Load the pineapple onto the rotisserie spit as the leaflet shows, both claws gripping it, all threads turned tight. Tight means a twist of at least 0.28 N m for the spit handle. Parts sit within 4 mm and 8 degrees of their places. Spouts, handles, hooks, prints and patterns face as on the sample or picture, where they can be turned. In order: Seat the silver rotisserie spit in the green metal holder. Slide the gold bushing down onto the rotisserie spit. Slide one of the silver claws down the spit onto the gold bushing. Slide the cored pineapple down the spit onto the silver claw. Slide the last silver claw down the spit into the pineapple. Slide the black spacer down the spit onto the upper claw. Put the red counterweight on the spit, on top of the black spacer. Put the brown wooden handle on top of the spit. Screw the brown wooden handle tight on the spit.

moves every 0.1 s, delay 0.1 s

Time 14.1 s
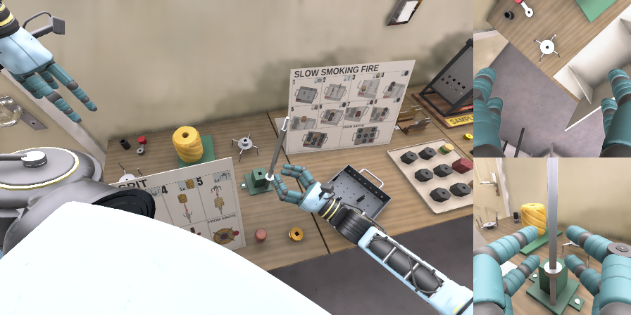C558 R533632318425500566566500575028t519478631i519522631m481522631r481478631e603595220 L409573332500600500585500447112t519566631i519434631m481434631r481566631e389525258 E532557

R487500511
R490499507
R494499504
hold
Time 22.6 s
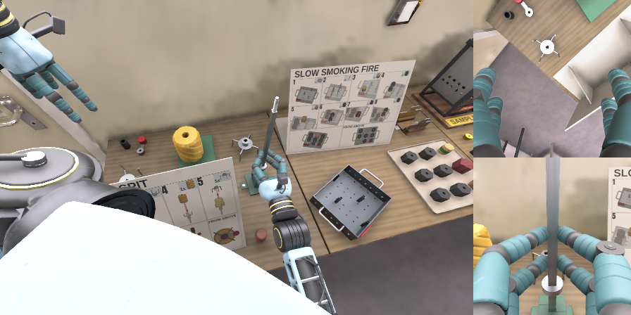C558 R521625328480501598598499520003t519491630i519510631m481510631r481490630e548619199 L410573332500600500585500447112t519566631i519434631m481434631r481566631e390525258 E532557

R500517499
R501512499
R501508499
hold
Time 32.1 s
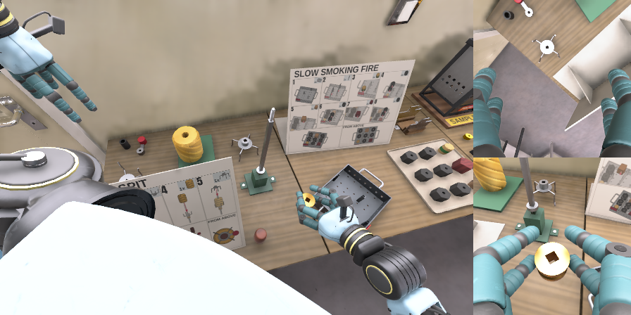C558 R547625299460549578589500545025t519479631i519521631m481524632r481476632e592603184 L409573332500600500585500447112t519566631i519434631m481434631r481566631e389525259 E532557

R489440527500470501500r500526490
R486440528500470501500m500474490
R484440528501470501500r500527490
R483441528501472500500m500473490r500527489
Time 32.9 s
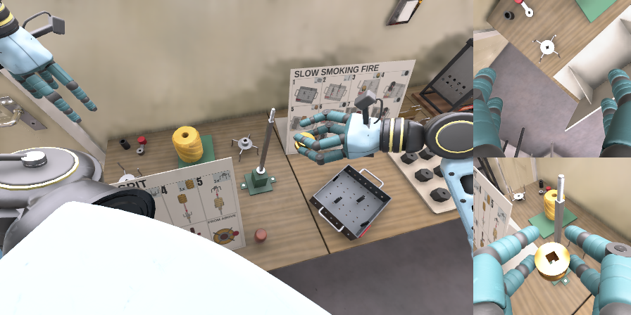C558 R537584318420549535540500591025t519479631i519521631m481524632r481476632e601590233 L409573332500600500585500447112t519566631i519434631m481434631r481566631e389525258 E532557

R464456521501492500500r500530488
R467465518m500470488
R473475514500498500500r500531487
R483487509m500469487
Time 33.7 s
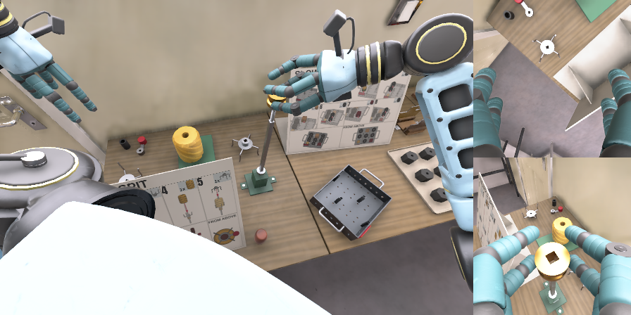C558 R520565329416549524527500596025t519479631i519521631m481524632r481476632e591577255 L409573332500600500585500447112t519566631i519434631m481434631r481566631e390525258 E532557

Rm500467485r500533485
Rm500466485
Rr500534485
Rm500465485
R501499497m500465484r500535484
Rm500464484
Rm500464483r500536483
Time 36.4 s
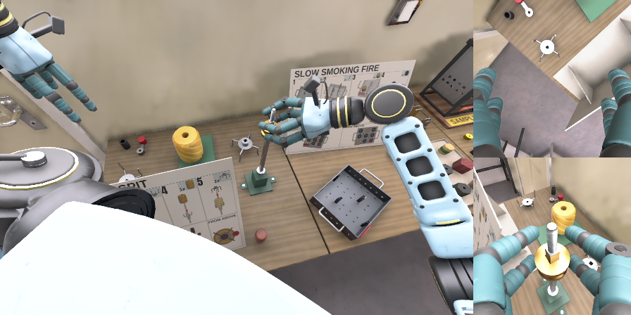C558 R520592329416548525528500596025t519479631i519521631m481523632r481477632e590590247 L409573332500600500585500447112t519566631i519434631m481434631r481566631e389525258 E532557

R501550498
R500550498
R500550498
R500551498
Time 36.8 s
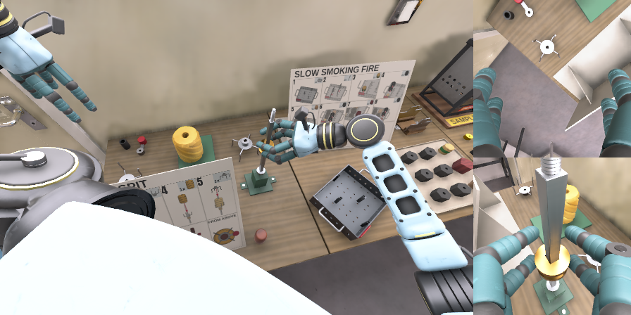C558 R520610329416548525528500596025t519479631i519521631m481523632r481477632e587597243 L409573332500600500585500447112t519566631i519434631m481434631r481566631e389525258 E532557

R501549499
R501546498
R500538498
R500529498
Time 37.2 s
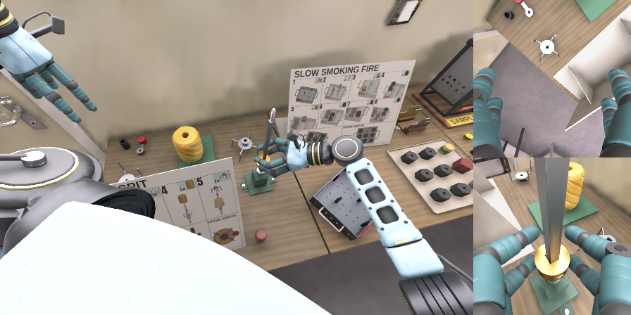C558 R520626329416548524528500596025t519479631i519521631m481523632r481477632e582601241 L409573332500600500585500447112t519566631i519434631m481434631r481566631e389525258 E532557

R500519498
R501511499
R501505499e501498502
hold
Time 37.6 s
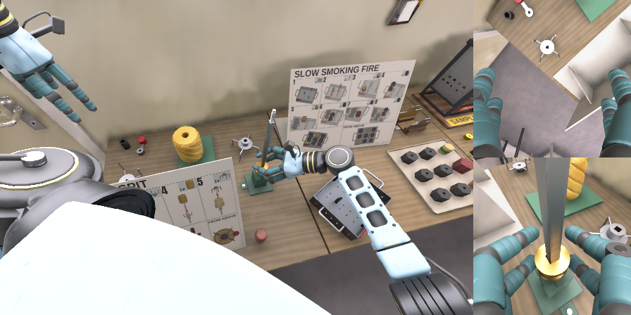C558 R520636329416548524528500596025t519479631i519521631m481524632r481477632e580603240 L409573332500600500585500447112t519566631i519434631m481434631r481566631e390525258 E532557

hold
hold
hold
Rt500488500i500512500m500471486r500529486
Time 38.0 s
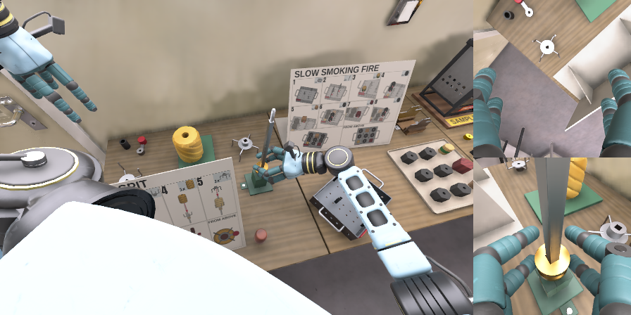C558 R520637329416549525528500596025t519479631i519521631m481524632r481477632e581602241 L409573332500600500585500447112t519566631i519434631m481434631r481566631e390525258 E532557

Rt500486500i500514500m500475487r500525487
Rm500477488r500523488
Rm500478489r500521489
Rm500480491r500519491
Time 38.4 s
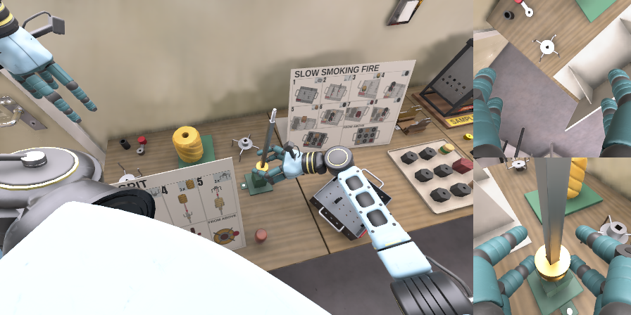C558 R520637329416549525528500596051t519466631i519533631m481524630r481477630e581602240 L409573332500600500585500447112t519566631i519434631m481434631r481566631e390525258 E532557

R501499498m500482493r500517493
Rm500484494r500515494
Rm500485495r500513495
Rm500487495r500511496
Rm500489496r500510497
Rm500491497r500508498
Rm500492498r500506499
Rm500494499r500504499
Rm500496499r500502500
Rm500498500r500500501
Rm500499500r500498501
Rm500501501r500497501
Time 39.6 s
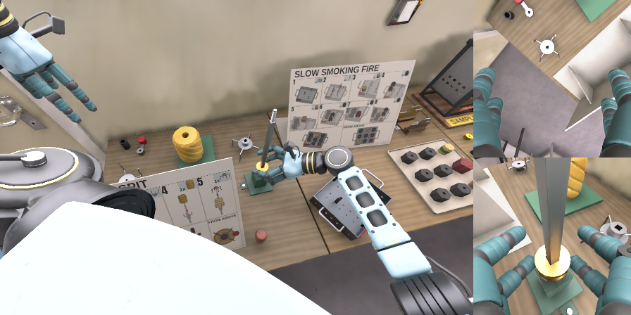C558 R520637329416549525528500596053t519466631i519534631m481526630r481474630e581602240 L409573332500600500585500447112t519566631i519434631m481434631r481566631e390525258 E532557

Rm500502501r500495501
Rm500504501r500493501
Rm500506501r500493501
Rm500507501r500495500
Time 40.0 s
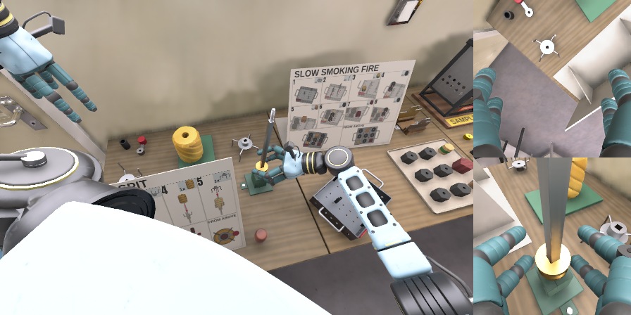C558 R520637329416549525528500596053t519466631i519534631m481529631r481469631e581602241 L409573332500600500585500447112t519566631i519434631m481434631r481566631e390525258 E532557

Rm500505500
R502498498 L500502498499500501500t500488500i500512500m500512500r500488500
R504495497 L500508497498499501500
R510490496 L499519497495498503500t500489500i500511500m500511500r500489500
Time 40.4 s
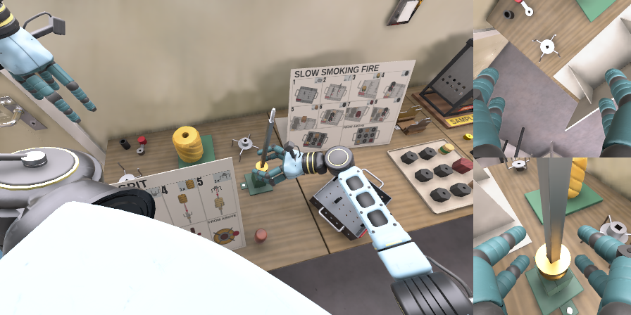C558 R520637329416549525528500596053t519466631i519534631m481534631r481465631e581602240 L409573332499600499585500447103t519559632i519440632m481440632r481560632e390525258 E532557

R518484494 L498532496492498505500t500489499i500511499m500511499r500489499
R528478490500501500500 L496546495488497507500t500489500i500511500m500511500r500489500
R537473486499503499500 L495558494484496509500t500499500i500501500m500501500r500499500
R545470481499506498500 L495565494481494511500t500490500i500516500m500516500r500484500
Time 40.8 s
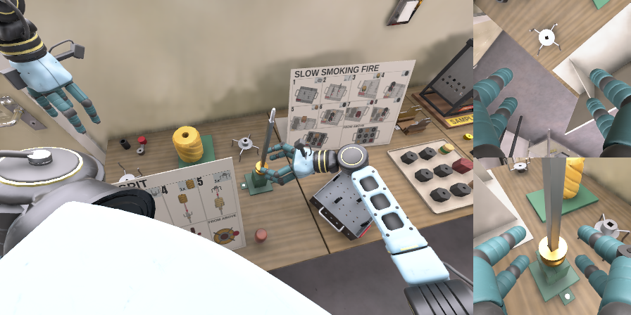C558 R527631327417549525529500596053t519465631i519534631m481535631r481465631e585602238 L408586331494599488587499450077t519546631i519453631m481453631r481547631e390524263 E532557

R549468476498510496500 L494567494478493513500t500497500i500504500m500504500r500496500
R553467471498514495500 L493567495475493513500t500497500i500503500m500503500r500497500
R554466467497518494500 L493567495472493514500
R555466465496520493500 L493567496471492514500
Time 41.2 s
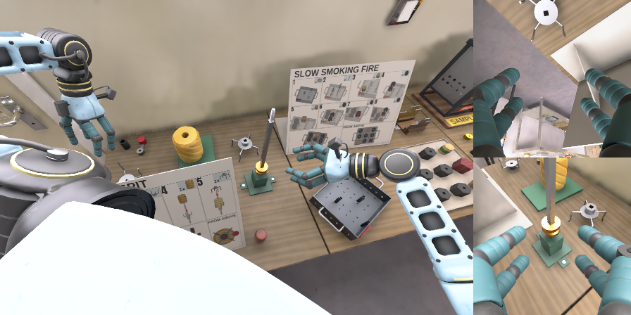C558 R545620319424554536542500591053t519465631i519534631m481535631r481465631e597599226 L405610329482589459591499458068t519542631i519458632m481458632r481542632e390527282 E532557

R556465464495522493500e535471448 L493567497471492513500
R556466464494522493500 L493562498473493511500
R555466463494522494500 L494555498477495509500
R554467461494521494500 L496542498483496507500
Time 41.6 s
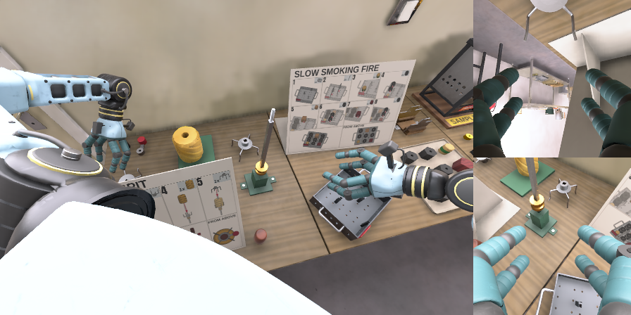C558 R565608307441563551565500576053t519465631i519534631m481535631r481465631e609590207 L402632327476566429594499467069t519542631i519458632m481458632r481542632e395549304 E532557

R553468459494520494500 L498529498490498505500
R552469456493520495500 L499516498495499502500
R551470453493520496500 L500507498
R547471450493518496500
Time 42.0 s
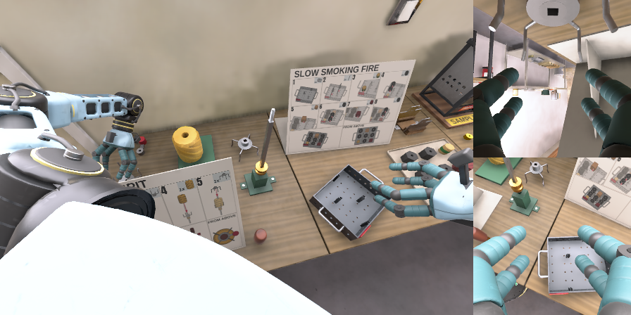C558 R584597293460571558582500557053t519465631i519534631m481535631r481465631e615574188 L401642327475554420595500470069t519542631i519458632m481458632r481542632e402565311 E532557

R542471449494515497500e479381449
R538472446495511497500e462392454
R536472443497509498500
R534473440498506499500
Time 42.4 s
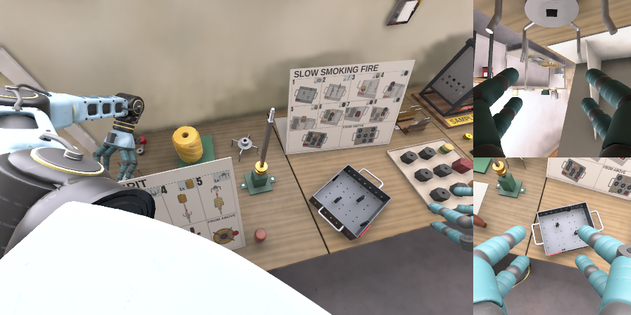C558 R598588275473576559591500542053t519465631i519534631m481535631r481465631e610536169 L401643327475554420595500470069t519542631i519458632m481458632r481542632e403566312 E532557

R532475441
R529477448
R527481458
R522485470
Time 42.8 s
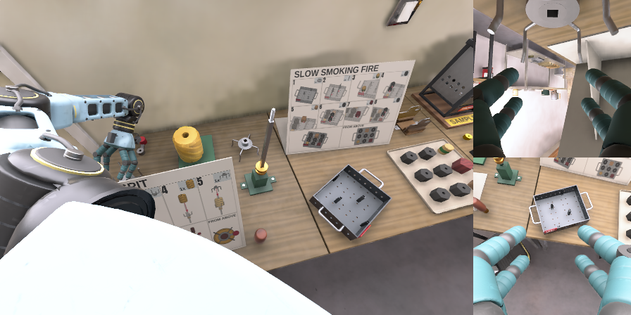C558 R609579256476577559592500538053t519465631i519534631m481535631r481465631e593525156 L401643327475554420595500470069t519542631i519458632m481458632r481542632e403566312 E532557

R516489481
R510493489
R505497495500500500500
hold
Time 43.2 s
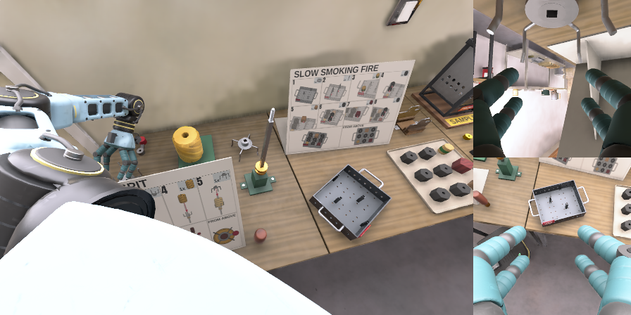C558 R614575249475577559592500539053t519465631i519534631m481535631r481465631e588525152 L401643327475554420595500470069t519542631i519458632m481458632r481542632e403566312 E532557

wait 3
R499500499 L499500500
hold
R499500499
hold
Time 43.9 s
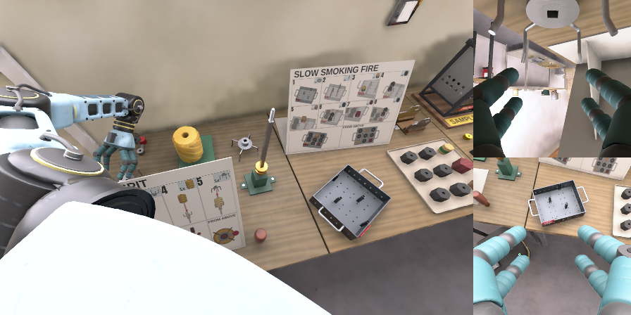C558 R615575249475577559592500539053t519465631i519534631m481535631r481465631e588525152 L401643327475554420595500470069t519542631i519458632m481458632r481542632e403566312 E532557

hold
L500502500
L501506500
L501514500500501501500
L500521500
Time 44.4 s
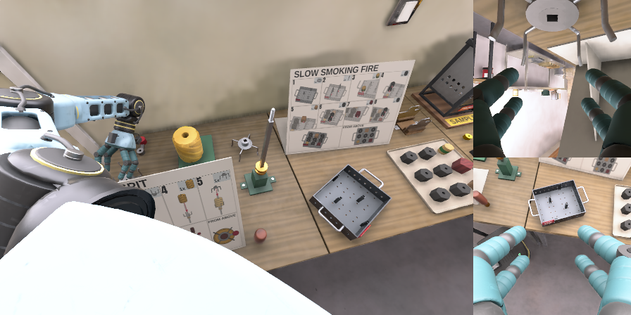C558 R614575249475577559592500539053t519465631i519534631m481535631r481465631e588525152 L401644328475554420595499470069t519542631i519458632m481458632r481542632e403567312 E532557

L500528500
L500530499
L500528499501500500500
L500524499
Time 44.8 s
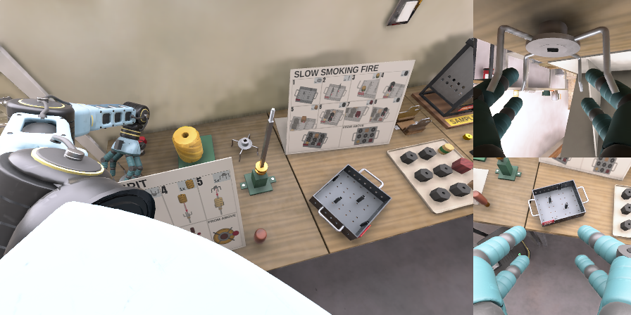C558 R614575249475577559592500539053t519465631i519534631m481535631r481465631e588525152 L401654328474554420595500469069t519542631i519458632m481458632r481542632e408574314 E532557

L499516499
L499510499
L500504499
hold
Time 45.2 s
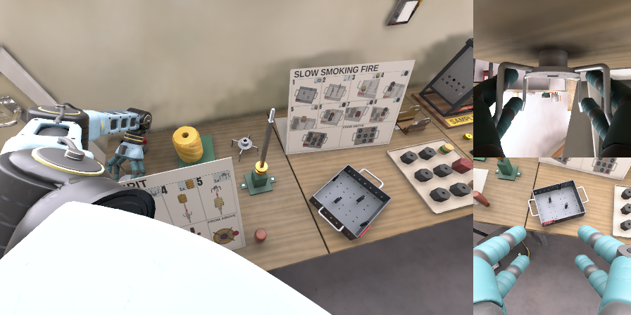C558 R614575249475577559592500539053t519465631i519534631m481535631r481465631e588525152 L401660328474554420595500470069t519542631i519457631m481458632r481542632e412579315 E532557

L500500499
Lt500495500i500505500m500505500r500495500
Lt500499500i500501500m500501500r500499500
Lt500495499i500509499m500508499r500492499
Lt500495500i500504500m500504500r500496500
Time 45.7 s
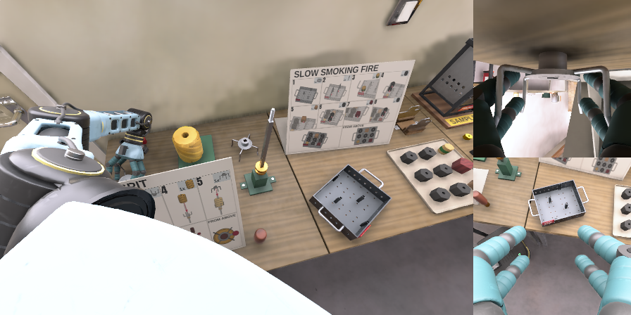C558 R614575249475577559592500539053t519465631i519534631m481535631r481465631e588525152 L401660328474554420595500469065t519540631i519459632m481460632r481540632e412579315 E532557

Lt500495500i500504500m500505500r500495500
Lt500495500i500505500m500505500r500495500
Lt500496499i500508499m500507499r500493499
Lt500491498i500515497m500514497r500486497
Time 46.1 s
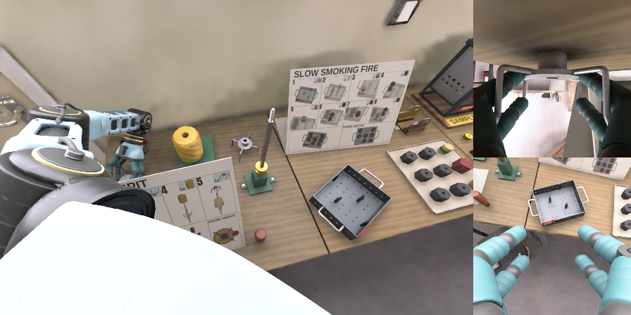C558 R614575249475577559592500539053t519465631i519534631m481535631r481465631e588525152 L401660328474554420595500469055t519535631i519464631m481464631r481536631e412579315 E532557

Lt500487498i500521496m500519496r500481496
Lt500489498i500518496m500514497r500486497
Lt500488499i500517497m500507499r500493499
Lt500491499i500513498m500498501r500502501
